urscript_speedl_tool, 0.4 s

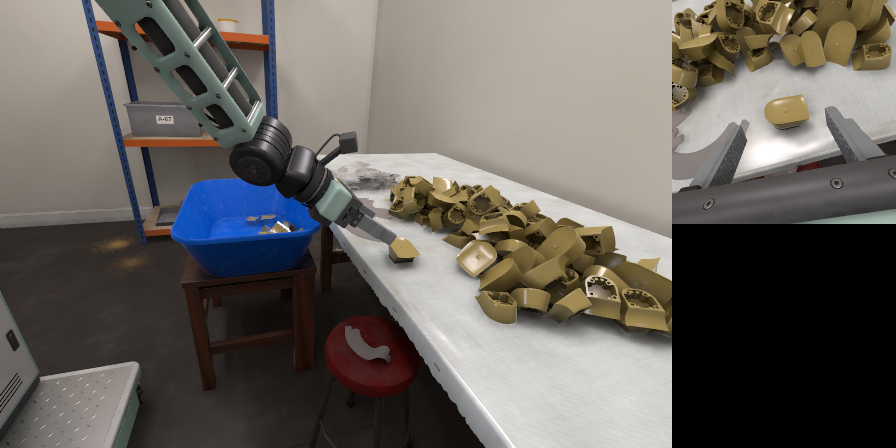R 79 213 483, 80 56 20, 25 0 -97, 84. Camera 988, 2 41 91, 100 -4 0

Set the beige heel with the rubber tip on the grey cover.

speedl(in_tool([-0.012, 0.000, 0.098, 0.03, 0.01, -0.02]), a=5)
rq_move(61)
